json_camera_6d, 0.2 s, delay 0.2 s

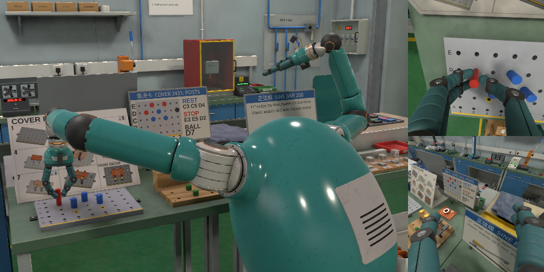R 266 -253 1699, -76 30 57, 49 -31 81, 126, tips 0 -75 146, 12 74 147, -12 74 147. L -457 176 1413, -5 98 20, 91 -4 42, 9, tips 0 14 145, 12 -12 147, -12 -12 147. Base. Camera 547, -1 -97 -23
{"right": {"position": [0.266, -0.253, 1.699], "rotation": [-0.423, -0.902, -0.083, 0.493, -0.306, 0.814], "gripper": 0.126, "thumb": [0.000, -0.075, 0.146], "index": [0.012, 0.074, 0.147], "middle": [-0.012, 0.074, 0.147]}, "left": {"position": [-0.457, 0.176, 1.413], "rotation": [-0.418, -0.200, 0.886, 0.907, -0.042, 0.418], "gripper": 0.009, "thumb": [0.000, 0.014, 0.145], "index": [0.012, -0.012, 0.147], "middle": [-0.012, -0.012, 0.147]}, "base": [0.000, 0.000, 0.000]}

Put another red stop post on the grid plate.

{"right": {"position": [0.266, -0.253, 1.700], "rotation": [-0.423, -0.902, -0.083, 0.493, -0.306, 0.815], "gripper": 0.126, "thumb": [0.000, -0.075, 0.146], "index": [0.012, 0.074, 0.147], "middle": [-0.012, 0.074, 0.147]}, "left": {"position": [-0.457, 0.177, 1.413], "rotation": [-0.418, -0.200, 0.886, 0.907, -0.042, 0.418], "gripper": 0.030, "thumb": [0.000, 0.024, 0.145], "index": [0.012, -0.023, 0.147], "middle": [-0.012, -0.023, 0.147]}, "base": [0.000, 0.000, 0.000]}
